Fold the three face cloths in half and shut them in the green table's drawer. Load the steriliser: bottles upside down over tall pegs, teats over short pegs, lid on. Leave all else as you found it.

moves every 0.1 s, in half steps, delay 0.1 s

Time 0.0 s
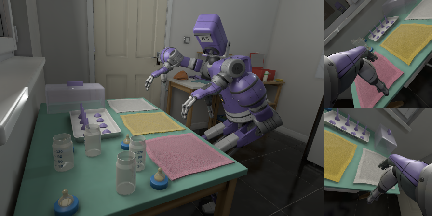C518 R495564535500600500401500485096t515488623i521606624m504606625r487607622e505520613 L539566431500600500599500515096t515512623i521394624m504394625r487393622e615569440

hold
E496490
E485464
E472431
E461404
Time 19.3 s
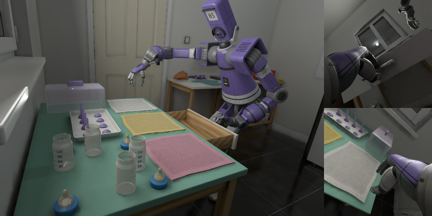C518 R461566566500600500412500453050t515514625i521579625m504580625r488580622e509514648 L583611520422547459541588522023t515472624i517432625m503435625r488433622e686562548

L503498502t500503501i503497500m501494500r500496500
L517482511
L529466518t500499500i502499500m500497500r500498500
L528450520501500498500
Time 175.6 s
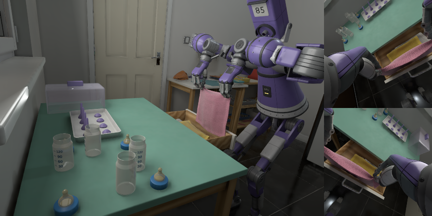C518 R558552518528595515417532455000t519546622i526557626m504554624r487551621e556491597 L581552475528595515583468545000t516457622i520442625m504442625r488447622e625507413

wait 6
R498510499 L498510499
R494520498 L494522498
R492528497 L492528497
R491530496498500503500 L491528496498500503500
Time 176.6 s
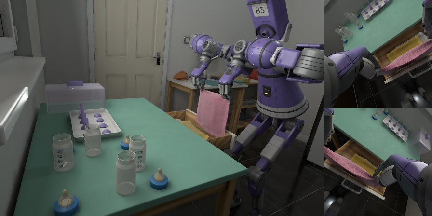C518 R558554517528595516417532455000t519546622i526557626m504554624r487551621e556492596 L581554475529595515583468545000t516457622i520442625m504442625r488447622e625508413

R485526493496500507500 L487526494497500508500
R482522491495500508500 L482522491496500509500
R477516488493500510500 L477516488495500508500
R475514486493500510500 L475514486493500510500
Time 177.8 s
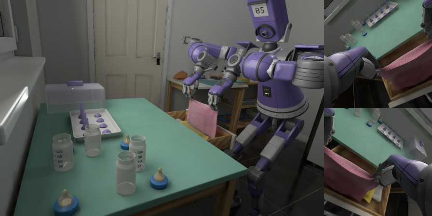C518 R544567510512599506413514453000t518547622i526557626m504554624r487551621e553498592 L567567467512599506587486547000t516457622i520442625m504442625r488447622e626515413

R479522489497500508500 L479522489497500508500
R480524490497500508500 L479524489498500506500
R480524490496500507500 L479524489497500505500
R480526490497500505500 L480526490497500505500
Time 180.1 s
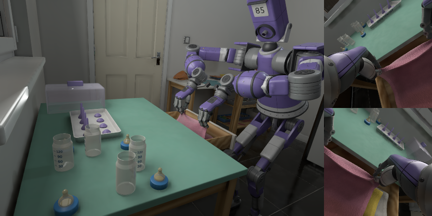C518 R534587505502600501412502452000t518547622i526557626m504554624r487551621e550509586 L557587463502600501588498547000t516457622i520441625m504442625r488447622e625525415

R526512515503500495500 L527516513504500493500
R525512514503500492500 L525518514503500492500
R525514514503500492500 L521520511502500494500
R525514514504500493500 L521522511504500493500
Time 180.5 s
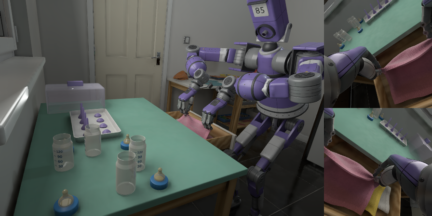C518 R539590508506600503412507453000t518547622i526557626m504554624r487551621e550510588 L562591466506600503588493547000t516457622i520441625m504442625r488447622e626528415

R526514515504500493500 L523522512504500493500e502506501
R526514515504500493500 L521522511504500493500
R523518512505500492500 L521522511503500492500
R520522510504500491500 L520524510504500491500
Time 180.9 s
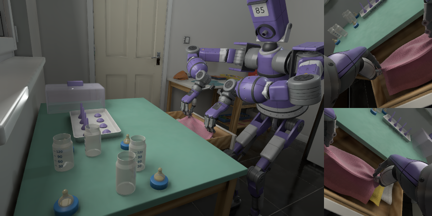C518 R545593511511599506413513453000t518547622i526557626m504554624r487551621e551511589 L567596468511599506587487547000t516457622i520441625m504442625r488447622e626530416

R518524509504500491500 L518526509505500492500
R518526509507500490500 L518528509507500490500
R516526508507500490500 L516528508505500489500
R513526506505500489500 L513528509505500489500m501508497r500501500
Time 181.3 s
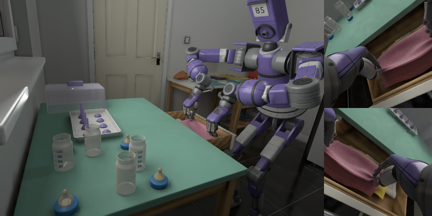C518 R550598514519598510414521454000t518547622i526557626m504554624r487551621e551513588 L572601471519598510586479546000t516457622i520442625m504442625r488447622e627533416

R510522507504500491500 L510524507505500492500
R507518504503500495500e497500491 L507518504503500495500
L504510501502500497500t503476488i500518493m500508496
R500502500
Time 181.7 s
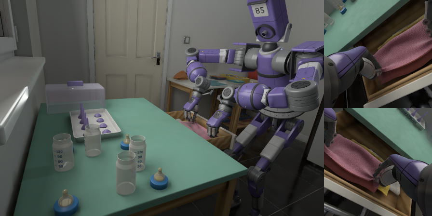C518 R552603515524596513415527454000t518547622i526557626m504554624r487551621e550514587 L574606472524596513585473546000t516457622i520442625m504443625r488448622e627536417

L500498500
Lm501508496
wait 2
R502500501t500519491i494483493m500495498r500501500 L502500501t502479490i499516494m500507497r500499500e498494499
R503498502t498508496i494489495m500498499r500503500 L503498502t500490496i499509497m500503499r500497500
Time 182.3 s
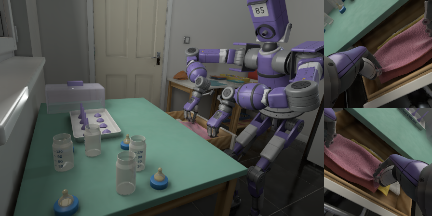C518 R552603515524596513415527454000t518547622i526557626m504554624r487551621e550514586 L574606472524596513585472546000t517457622i521442625m504443625r488448622e627536417

R503496502t497489502i496501499m500507501r500508500 L503496502t498509501i500496499m500494500r500492500
R502494501i498500499m500504501 L502494501t498508502i500498500m500497500
R502490501t498482503i499505500m500510502r500509500 L500490500t498515502i500493500m500492500r500492500
R500488500t499491501i499503500m500503500r500504500 L500488500t499508501i500497500m500497500
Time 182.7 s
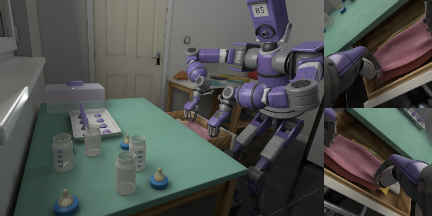C518 R552602515524596513415527454003t516540623i521558625m504558625r487557621e550514587 L575605472524596513585472545008t516463623i521440625m504439625r488441621e627535417

R498484499t500491501i500507500m500507500r500508500 L500484500t500509500i500493500m500493500r500492500
R498480499t500499500i500502500m500501500r500503500 L498480499499500502500t500501500i500498500m500499500r500497500
R497474498498500503500t500495500i500507500m500506500r500507500 L497472498497500505500t500506500i500494500m500494500r500493500
R497468498496500507500t500499500i500502500m500502500r500502500 L495462497496500507500t500502500i500498500m500498500r500497500
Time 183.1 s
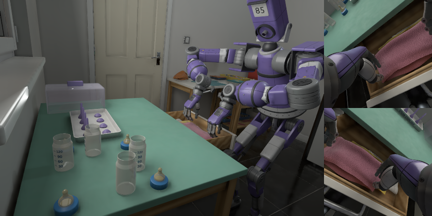C518 R552599515524596513415527454021t515529625i521564625m504564625r487565621e550512588 L574602472524596513585473546024t515473624i521434625m504433625r488433622e627533416

R495458497492500512500t500493500i500507500m500507500r500507500 L496450495493500510500t500507500i500493500m500493500r500492500e498474492
R495452497493500515500t500489500i500510500m500511500r500510500 L494444494493500515500t500502500i500498500m500498500r500498500e498468492
R494452498494500513500i500510500 L492446487494500513500t500507500i500493500m500493500r500494500
R493452500494500513500m500506500 L489446481494500513500t500502500i500498500m500498500r500499500
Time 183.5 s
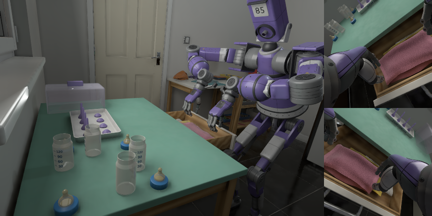C518 R551590514516598509413518453034t515522624i521571625m504572625r487572621e552509591 L573592471516598508587482547034t515478624i521428625m504428625r488427622e627528415

R492452502494500513500 L487446480492500512500t500507500i500493500m500494500r500494500
R492454502492500512500 L489450481492500512500t500502500i500498500m500498500r500498500
R492462502495500508500 L490458482493500510500t500505500i500496500m500496500r500495500
R497472501496500507500 L493468488496500507500
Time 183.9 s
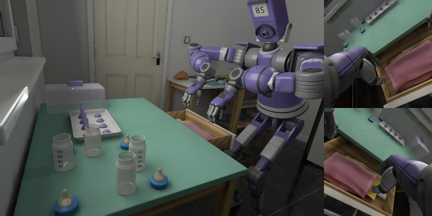C518 R549579514506600503412507453046t514516624i521577625m504577625r487577621e554506596 L570580467506600503588493547045t515483624i521423625m504423625r487423622e629523412

R497486501 L495482492r500498500
hold
hold
hold
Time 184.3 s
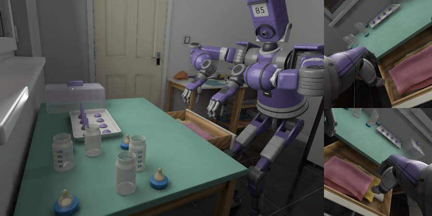C518 R548576514503600501412503453046t514516624i521577625m504577625r487577621e555505597 L569575465503600501588497547049t514486624i521421625m504421625r487420622e629521411

R490494501t501499500i500501500m500501500r500502500 L514506516501500498500t501497500i500503500m500503500r500503500e492498505
R480490501t501498500i500502500m500503500r500503500 L526512534502500497500t501494500m500501500r500506500
R472486503i500502500 L534516543503500495500t500497500i500502500m500502500r500502500
R467486503499500502500t500498500i500502500r500502500 L536520547504500493500t500495500i500505500m500506500r500505500
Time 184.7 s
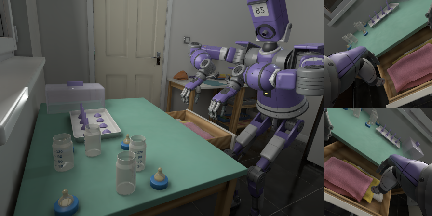C518 R546575515503600501412504453048t515515624i521578625m504578625r487579621e555504598 L572577468504600502588495547045t515483624i521423625m504423625r487423622e628521412

R466484504t500497500i500503500m500502500r500502500e505488508 L538520548505500492500t500496500m500510500r500505500
R466484504501500503500r500502500e506486506 L539520547503500492500t500493500i500507500m500506500r500508500
R467484503t500497500i500503500m500503500r500503500 L542522546503500492500t500490500i500510500m500505500
R467486503499500502500 L541524543503500495500t500489500i500506500m500507500r500507500e479522522
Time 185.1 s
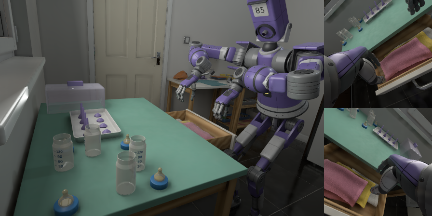C518 R538571515502600501412502453054t515513624i521581625m504581625r487582621e556502600 L580581479510599505587489547033t515478624i521429625m504431625r487429622e623526417

R467484503t500497500i500503500m500503500r500503500 L544528538502500497500t500490500i500506500m500510500
R466484504 L545530534t500496500i500505500m500505500r500505500
R466484504499500502500t500496500i500503500m500503500r500503500 L543536530t500496500m500505500r500505500
R467484503t500498500 L537542527t500496500i500505500m500505500r500505500
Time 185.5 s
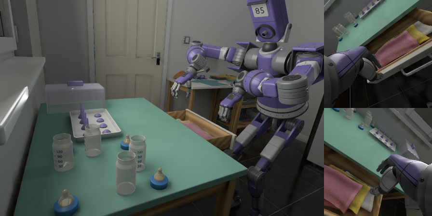C518 R531568516501600501412501453060t515510624i521584625m504584625r487585621e557501601 L590587487512599507587486547013t515467625i521437625m504439625r487436622e620532422

R467484503t500496500i500503500m500504500r500504500 L527546520497500505500t500496500i500505500m500505500r500505500
R467484503499500502500t500498500m500502500r500502500 L518548512493500510500t500495500i500505500m500505500r500505500e496530521
R472488503t500497500i500503500m500503500r500503500 L510546507495500511500t500495500i500505500m500505500r500505500e499522516
R479492503 L506542502497500508500t500495500i500505500m500505500r500506500
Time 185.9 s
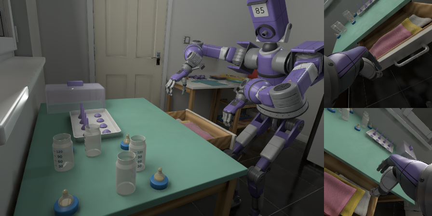C518 R524564517501600500412501452067t515506624i521587625m504588625r487588621e557500602 L596597492508600504588491547003t515462625i521443626m504444625r487442622e619540427

R490496501 L502524501498500503500i500505500m500502500r500505500
L500508500t500490497i499506498m500503499
Lt502479491i499511495m501506497
Lt502477490i499512494m501507497
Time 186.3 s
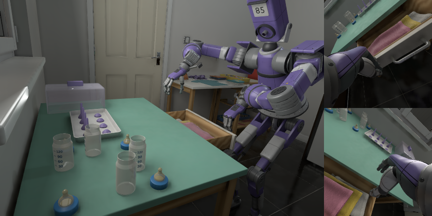C518 R521563517500600500412500452070t515505624i521589625m504589625r487590621e557500602 L597602492505600502588495548000t515458625i521448626m504449625r487449622e619543428

L498500499t502487495i499508497m500503498
L490502493498500503500t500498499i499502499m499500500
L480506490497500505500t500499499
L474506485496500509500t500499499
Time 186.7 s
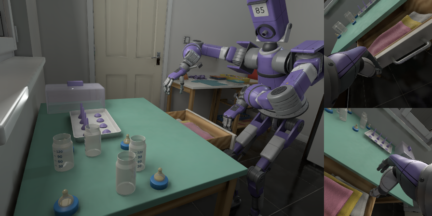C518 R521563517500600500412500452070t515505624i521589625m504589625r487590621e557500602 L596603491504600502588496548000t515455624i521447626m504449625r487449622e619543428

L466506483495500511500i500502499
L463506480491500513500e492488497
L464504479492500516500
L464502479492500516500
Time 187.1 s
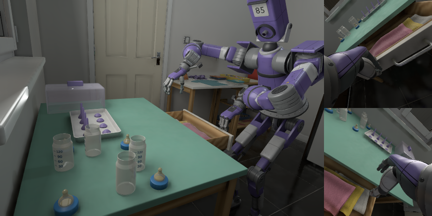C518 R521563517500600500412500452070t515505624i521589625m504589625r487590621e557500602 L589604488496600497588505548000t514457624i521447625m504451624r487449622e619542427

L464502479491500518500
L464502482491500518500
L464502482491500518500
L464502482491500518500e492494505
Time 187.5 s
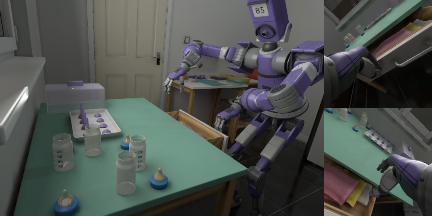C518 R521563517500600500412500452070t515505624i521589625m504589625r487590621e557500602 L581604483483598491586520547000t515457624i521447625m504451624r487449622e619541427

L465502480492500516500i500503499e491490503
R500500500 L465502480492500516500
L464502482492500516500
L464502482490500515500
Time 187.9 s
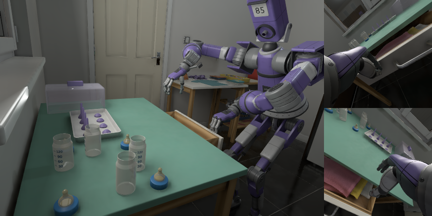C518 R521563517500600500412500453070t515505624i521589625m504589625r487590621e557500602 L573604479470594484583534545000t515457624i522447625m504451624r487449622e617540428

L464502482490500515500
L466502483493502515500e495496504
L464502482493502515500
L464502479493500515500t500496499e504508501
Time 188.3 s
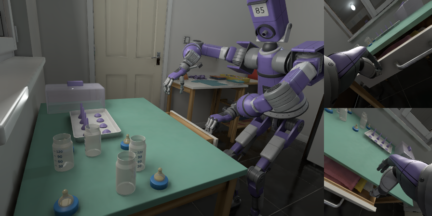C518 R521563517500600500412500452070t515505624i521589625m504589625r487590621e557500602 L565605475460589478578546542000t515457624i522447625m504451624r487449622e616541429

L465504480494500513500e513520499
L465502480493500515500
L465502480493500515500
L464502482493500515500m500499500
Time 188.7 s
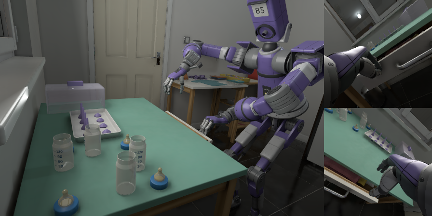C518 R521563517500600500412500452070t515505624i521589625m504589625r487590621e557500602 L557605470450583473573556539000t515457624i522447625m504451624r487449622e618543430

L464504482493500515500
L472502484493500510500e507516504
L477502488496500507500e511516502
L480500490
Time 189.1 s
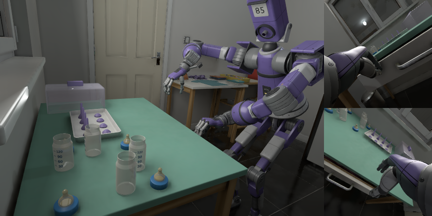C518 R521563517500600500412500453070t515505624i521589625m504589625r487590621e557500602 L549605466443576469567565536000t515457624i522447625m504451624r487449622e618545431

L482500491499500502500
L482500491
L482500491
L485500490
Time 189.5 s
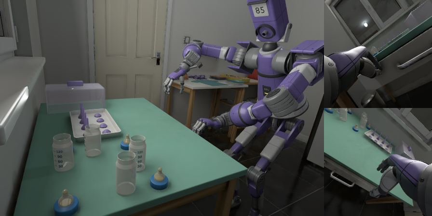C518 R521563517500600500412500453070t515505624i521589625m504589625r487590621e557500602 L545605464441574468565567535000t515457624i522447625m504451624r487449622e618546431

L488500492
L488500492
L489500495
L493500496
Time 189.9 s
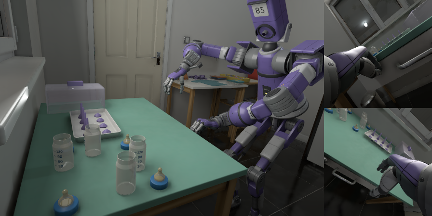C518 R521563517500600500412500453070t515505624i521589625m504589625r487590621e557500602 L542605463441574468565567535000t515457624i522447625m504451624r487449622e618546431

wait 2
L497502498
L495502497
L493502496
L492502495m500498501
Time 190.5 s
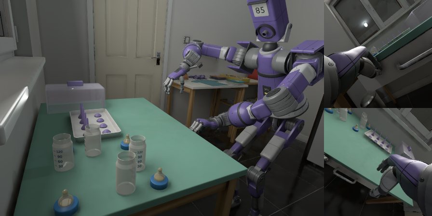C518 R521563517500600500412500452070t515505624i521589625m504589625r487590621e557500602 L542605462441574468565567535000t515457624i522447625m504452624r487449622e618546431

hold
hold
L514492504503502495500t500496499e499488490
L534482510505502492500t500498499i499502500m500495502r500499500e506482480
L547470509506500487500t500506500i500496500m500492501r500493500e512476470
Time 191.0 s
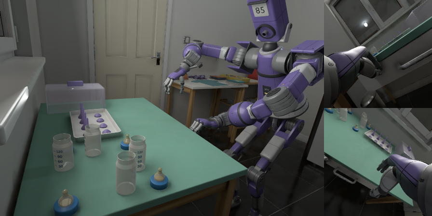C518 R521563517500600500412500453070t515505624i521589625m504589625r487590621e557500602 L542604462442575468566566535000t515457624i522447625m504451625r487449622e618545431

L547460504508500484500t500505500i499499500m500495500r500496500e516468465
L540448493511500479500t500510500i500492500m500491500r500492500e519456455
L534440481512500477500t500504500i500497500m500497500r500497500e524446451
L531436475512500477500t500508501i500493500m500493501r500493500e530440450
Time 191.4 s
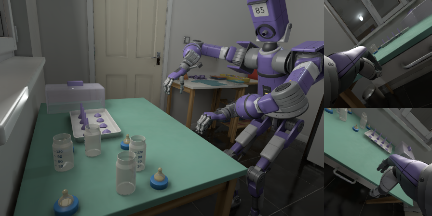C518 R521563517500600500412500452070t515505624i521589625m504589625r487590621e557500602 L552596463451583474573556539003t515462624i521444625m504444625r487444622e621538423

L529432471512500477500t500503501i500497500m500497500r500497500e533434452
L526434464512500477500t500508500i500492500m500492500r500492500e541436455
L524438459511500479500t500502500i500498500m500499500r500498500e546434458
L522440452510500480500t500506500i500494500m500494500r500494500e554440461
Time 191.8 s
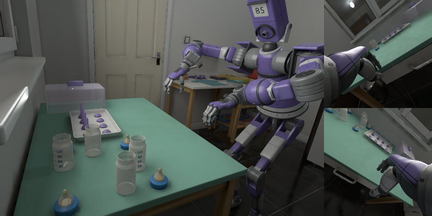C518 R521563517500600500412500452070t515505624i521589625m504589625r487590621e557500602 L559582457466592482581539544017t515469625i521437625m504437625r487437622e629524412

L520444447510500480500t500502500i500498500m500498500r500498500e562444464
L518448440509500482500t501507500i500493500m500493500r500493500e562448471
L516452439509500482500t501502500i500499500m500499500r500499500e561452475
L516452439509500482500t500506500i500494500m500494500r500494500e560460482
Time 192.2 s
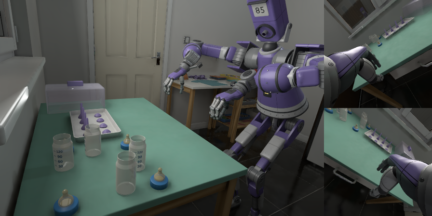C518 R521563517500600500412500452070t515505624i521589625m504589625r487590621e557500602 L564570446479597489586524546027t515474624i521432625m504432625r487432622e642512404

L517452437508500484500t500502500i500498500m500498500r500498500e560464484
L515454440508500484500t500507500i500493500m500493500r500493500e550468489
L515456443508500484500t500502500i500499500m500499500r500498500e540476493
L513460451507500485500t500507500i500494500m500494500r500494500e535480497
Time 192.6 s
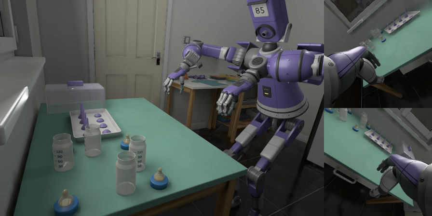C518 R521563517500600500412500452070t515505624i521589625m504589625r487590621e557500602 L568560433492600496588509547037t515479624i521427625m504427625r487427622e654504401

L510468459507500490500t500510500i500490500m500490500r500490500e524484499
L505482477503500495500t500515500i500485500m500485500r500486500
L504494491r500489500
hold
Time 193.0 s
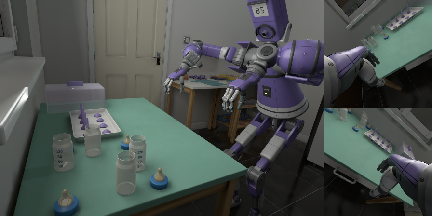C518 R521563517500600500412500452070t515505624i521589625m504589625r487590621e557500602 L571553424499600500588500547059t515490625i521416626m504416626r487415622e660500400

hold
hold
Lt500502500i500497500m500498500r500501500
Lt500507500i501492500m501495500r500516497
Lt500512500i502489500m502489500r501541479
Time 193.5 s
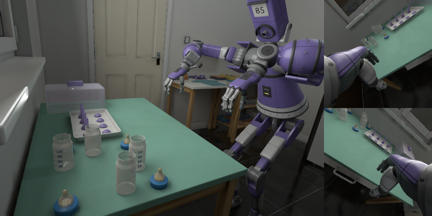C518 R521563517500600500412500452070t515505624i521589625m504589625r487590621e557500602 L571553424500600500588500547072t515497624i521410626m504410625r487410622e660500400

Lt500513499i502490500m502487500r503547455
Lm502489500r503530451
Li501496499r502510470
hold
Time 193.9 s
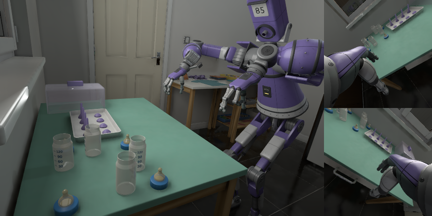C518 R521563517500600500412500453070t515505624i521589625m504589625r487590621e557500602 L571553424500600500588500547096t515511623i523397625m506396626r490459580e660500400

Lr500500495
hold
hold
Rt500498500i500503500m501501500r500499500
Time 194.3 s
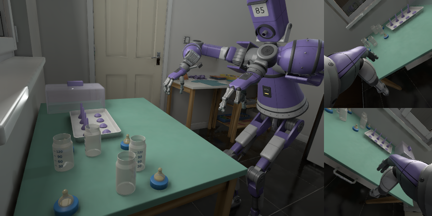C518 R521563517500600500412500453070t515505624i521589625m504589625r487590621e557500602 L571553424500600500588500547096t515512623i524394624m507394626r490460567e660500400

Rt500493501i501507501m501505501r500484497
Rt500487500i502510501m502511501r501458479
Rt500486499i502513499m502514500r502455459
Rm502512499r504469454
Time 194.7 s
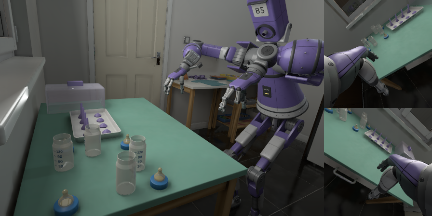C518 R521563517500600500412500453089t515494625i523599626m505597626r487558609e557500602 L571553424500600500588500547096t515512623i524394624m507394626r490460566e660500400

Rr502490469
hold
Rt500499500r500500494
Rr500501496
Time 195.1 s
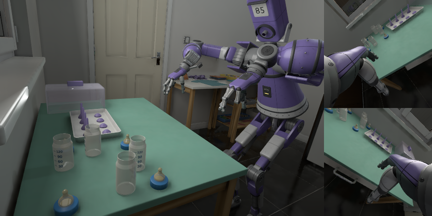C518 R521563517500600500412500452096t515488623i523604625m507607625r490540570e557500602 L571553424500600500588500547096t515512623i524394624m507394626r490460566e660500400

hold
hold
hold
B505500500
B515500500
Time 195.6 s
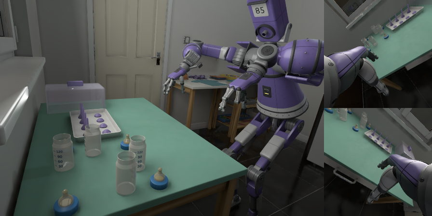C518 R521563517500600500412500452096t515488623i523604625m507607625r490541566e557500602 L571553424500600500588500547096t515512623i524394624m507394626r490460566e660500400

B526500500
B536500500
B545500500
B552500500
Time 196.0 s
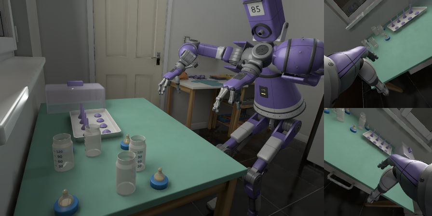C518 R512563512500600500412500453096t515488623i523604625m507607625r490541566e549500597 L562553419499600500588501547096t515512623i524394624m507394626r490460566e651500395

B558500500
B562501500
B565501500
B567500500
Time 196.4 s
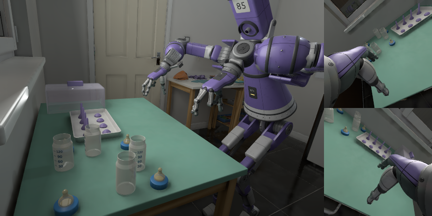C518 R490563501500600500412500453096t515488623i523604625m507607625r490541566e527500585 L540553408500600500588500547096t515512623i524394624m507394626r490460566e630500384

B567500500
B565500500
B560500500
L502500501 B553500500
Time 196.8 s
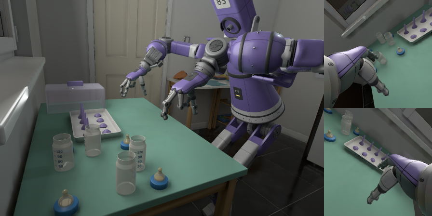C518 R464563487500600500412500453096t515488623i523604625m507607625r490541566e501500572 L514553394500600500588500547096t515512623i524394624m507394626r490460566e604500370

B546501500
B537501500
B529500500
B519500500
